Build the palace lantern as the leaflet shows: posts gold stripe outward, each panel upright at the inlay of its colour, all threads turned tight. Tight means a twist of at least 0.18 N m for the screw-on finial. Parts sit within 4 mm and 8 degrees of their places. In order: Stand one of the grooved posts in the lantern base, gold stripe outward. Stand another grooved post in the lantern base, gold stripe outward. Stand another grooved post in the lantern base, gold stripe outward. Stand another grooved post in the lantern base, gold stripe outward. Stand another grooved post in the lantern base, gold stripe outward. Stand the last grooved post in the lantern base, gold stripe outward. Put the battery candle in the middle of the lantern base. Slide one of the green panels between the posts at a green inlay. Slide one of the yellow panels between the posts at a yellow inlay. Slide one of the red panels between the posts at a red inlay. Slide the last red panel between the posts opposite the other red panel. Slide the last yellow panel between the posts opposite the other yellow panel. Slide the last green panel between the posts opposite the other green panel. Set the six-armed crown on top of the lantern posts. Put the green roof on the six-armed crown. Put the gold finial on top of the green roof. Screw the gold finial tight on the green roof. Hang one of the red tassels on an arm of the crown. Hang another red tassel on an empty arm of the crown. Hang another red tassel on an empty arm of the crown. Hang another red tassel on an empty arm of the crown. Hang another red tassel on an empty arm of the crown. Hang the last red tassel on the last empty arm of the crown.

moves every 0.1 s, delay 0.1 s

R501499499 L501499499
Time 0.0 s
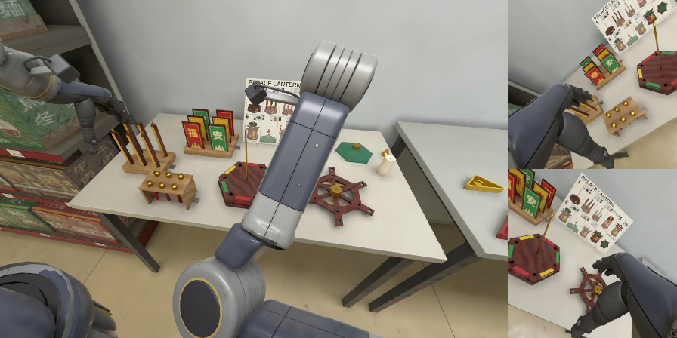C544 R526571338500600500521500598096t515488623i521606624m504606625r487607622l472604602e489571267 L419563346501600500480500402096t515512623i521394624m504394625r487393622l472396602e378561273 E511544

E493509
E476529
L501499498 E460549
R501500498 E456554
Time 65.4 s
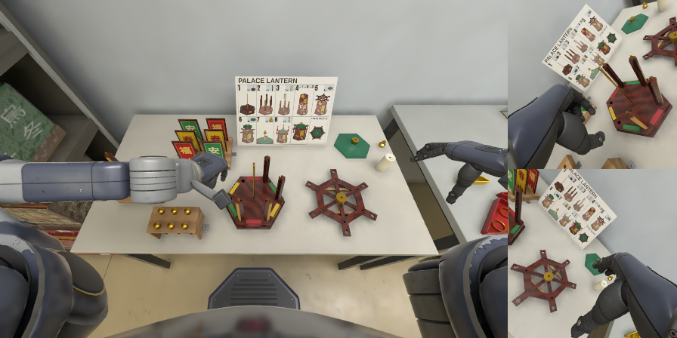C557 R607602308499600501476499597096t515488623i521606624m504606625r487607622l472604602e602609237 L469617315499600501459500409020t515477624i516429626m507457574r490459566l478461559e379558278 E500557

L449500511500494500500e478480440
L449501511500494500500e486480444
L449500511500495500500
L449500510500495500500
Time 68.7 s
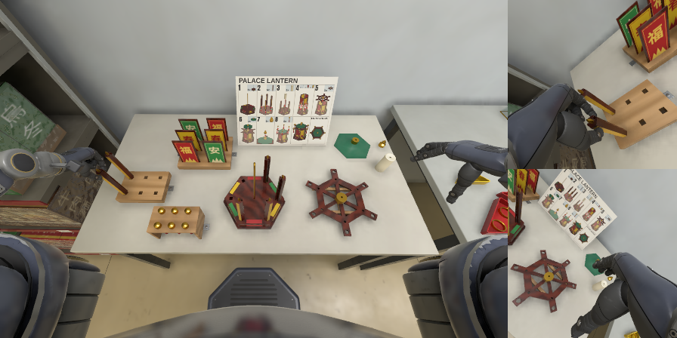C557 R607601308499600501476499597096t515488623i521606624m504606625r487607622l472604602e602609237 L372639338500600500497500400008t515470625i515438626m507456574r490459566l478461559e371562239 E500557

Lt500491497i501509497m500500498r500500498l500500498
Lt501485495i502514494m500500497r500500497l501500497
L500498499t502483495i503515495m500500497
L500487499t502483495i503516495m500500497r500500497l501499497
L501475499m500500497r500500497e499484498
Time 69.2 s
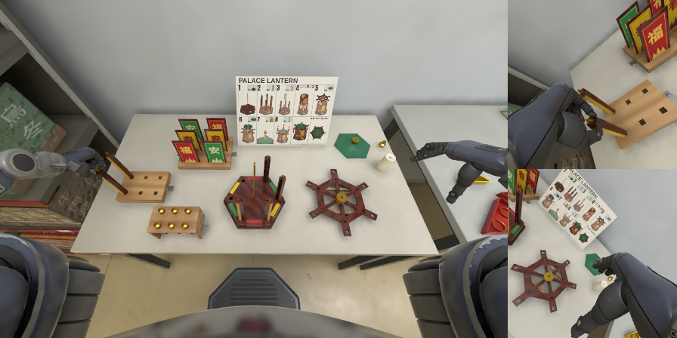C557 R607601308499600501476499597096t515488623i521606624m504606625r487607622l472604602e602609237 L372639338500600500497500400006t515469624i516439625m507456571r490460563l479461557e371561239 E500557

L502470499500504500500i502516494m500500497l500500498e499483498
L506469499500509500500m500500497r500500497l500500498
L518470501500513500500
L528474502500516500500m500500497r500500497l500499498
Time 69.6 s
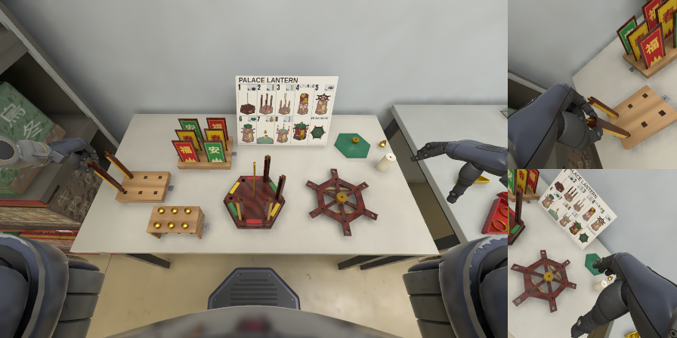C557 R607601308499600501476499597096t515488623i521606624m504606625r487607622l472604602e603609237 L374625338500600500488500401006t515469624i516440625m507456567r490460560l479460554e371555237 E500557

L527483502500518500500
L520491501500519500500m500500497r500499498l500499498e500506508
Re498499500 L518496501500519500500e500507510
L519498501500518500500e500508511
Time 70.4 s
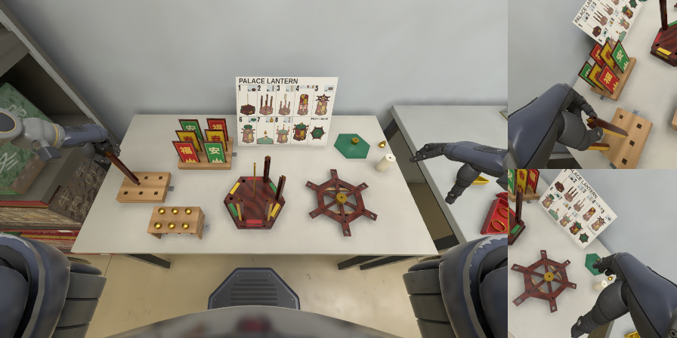C557 R607602308499600501476499597096t515488623i521606624m504606625r487607622l472604602e602609237 L396619340500600500437500422007t515469624i516440625m507455563r490458557l478459551e371560246 E500557

L534499503500518500500
L534498502500518499500
L534498502500518499500e503503524
L534498502500518500500e504500526
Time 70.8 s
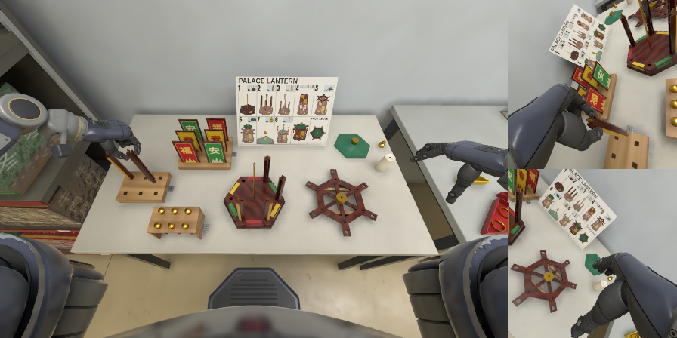C557 R607602308499600501476499597096t515488623i521606624m504606625r487607622l472604602e602609237 L413618342500600500416500446007t515469624i516440625m507455563r490458556l478459551e372562256 E500557

L534498502500518500500e505500527
L534499502500518500500e506500527
L534499503500518500500
L534498503500518499500
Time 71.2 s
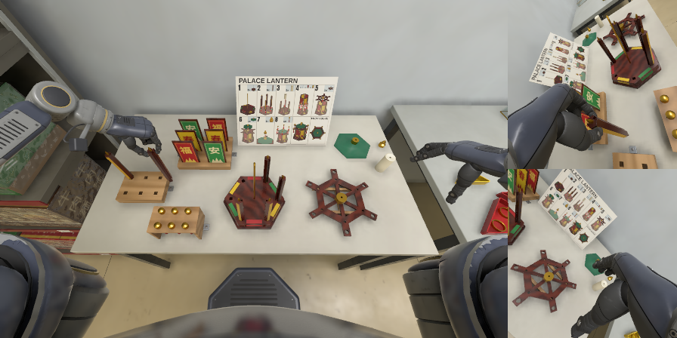C557 R607601308499600501476499597096t515488623i521606624m504606625r487607622l472604602e602609237 L427618343500600500405500468007t515469624i516440625m507455563r490458556l478459551e375562268 E500557

L534498502500519499500
L534498502500519500500e514498533
L534498503500518500500
L534499502500518500500
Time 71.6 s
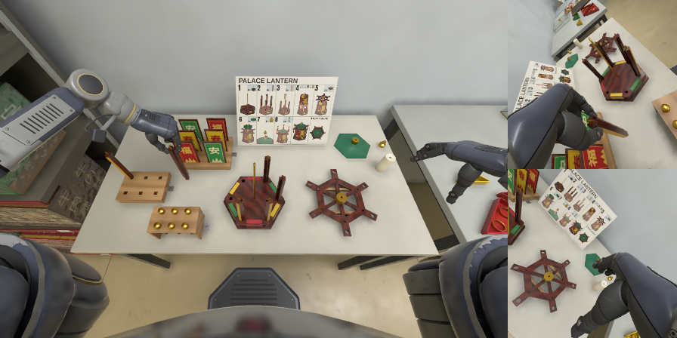C557 R607601308499600501476499597096t515488623i521606624m504606625r487607622l472604602e602609237 L442617344500600500400500497007t515469624i516440625m507455563r490458556l478459551e381562281 E500557

L534499502500518500500
L534498503500518500500e522498531
L534498502500518500500e524497530
L533499502500518500500e527499530
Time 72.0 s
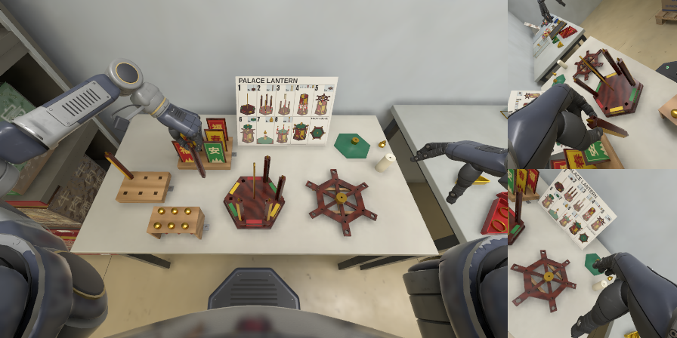C557 R607602308499600501476499597096t515488623i521606624m504606625r487607622l472604602e602609237 L459617346500600500404500528007t515469624i516440625m507455563r490458556l478459551e391563295 E500557

L532499502501518500500e529499529
L531499502501518500500e531500527
L527499502500518500500e532499525
L523501501500519500500e532500522
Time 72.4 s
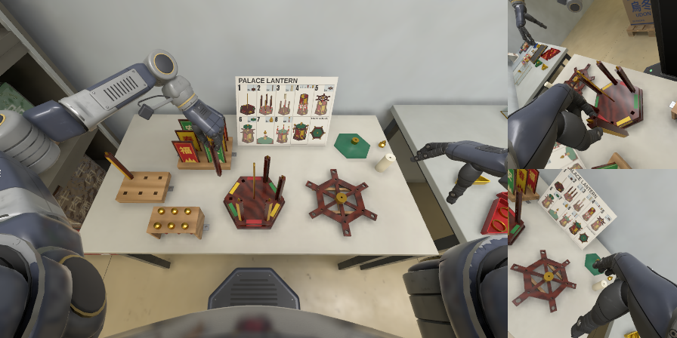C557 R607602308499600501476499597096t515488623i521606624m504606625r487607622l472604602e602609237 L471617347500600500414500551007t515469624i516440625m507455563r490458556l478459551e404562306 E500557

L519501501500519500500e530499518
L518503501500518500500e531498517
L523508501500518500500
L527514501500517500500
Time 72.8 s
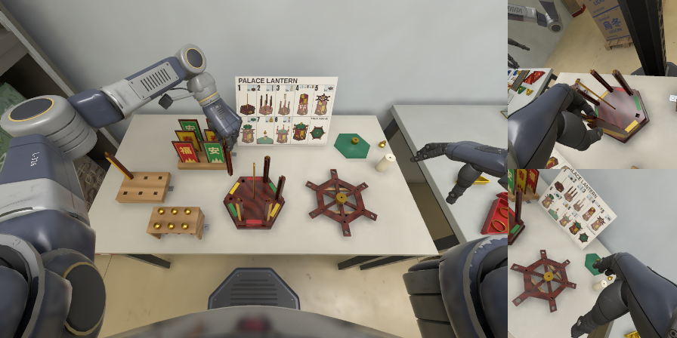C557 R607601308499600501476499597096t515488623i521606624m504606625r487607622l472604602e602609237 L481618348500600500432500573007t515469624i516440625m507455563r490458556l478459551e418562314 E500557

L522520501500516500500
L513523500501514500500
L504520500501509500500
L499514499
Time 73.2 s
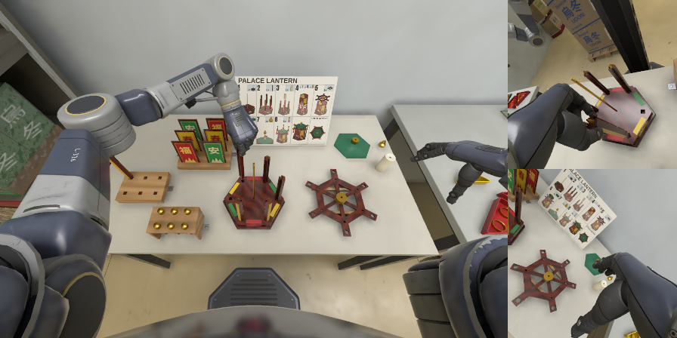C557 R607602308499600501476499597096t515488623i521606624m504606625r487607622l472604602e601609237 L489627348500600500450500587007t515469624i516440625m507455563r490458556l478459551e430566317 E500557

L498507498
L499502499
hold
hold
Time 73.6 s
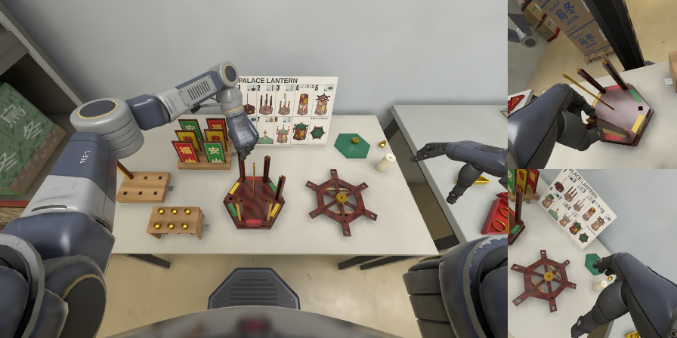C557 R607601308499600501476499597096t515488623i521606624m504606625r487607622l472604602e602609237 L489630349500600500451500587007t515469624i516440625m507455563r490458556l478459551e431568317 E500557

L500499498
hold
L499501498
L499502498
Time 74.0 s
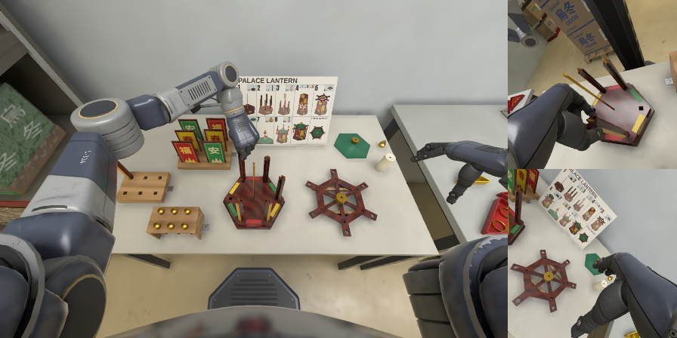C557 R607602308499600501476499597096t515488623i521606624m504606625r487607622l472604602e602609237 L489630348500600500451500587007t515469624i516440625m507455563r490458556l478459551e431568317 E500557

L499504499
L499504499
hold
L499500498
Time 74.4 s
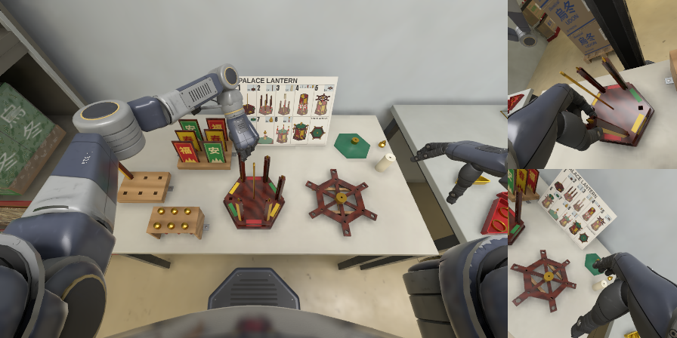C557 R607602308499600501476499597096t515488623i521606624m504606625r487607622l472604602e602609237 L489632348500600500451500587007t515469624i516440625m507455563r490458556l478459551e431569317 E500557

hold
hold
hold
hold
L498506500e504500501
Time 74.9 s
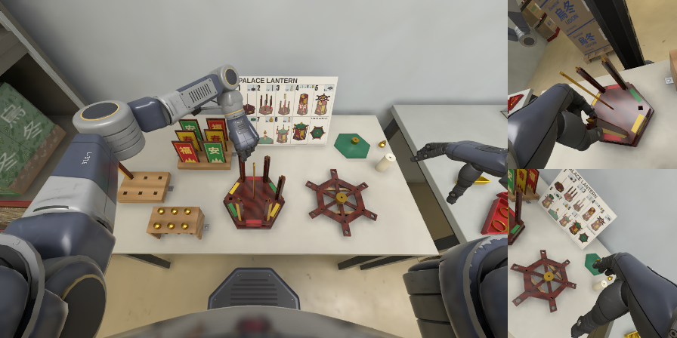C557 R607602308499600501476499597096t515488623i521606624m504606625r487607622l472604602e602609237 L489633348500600500451500587007t515469624i516440625m507455563r490458556l478459551e431569316 E500557

L498512500499500499500e506503500
L498511499
L498508499
L499504499
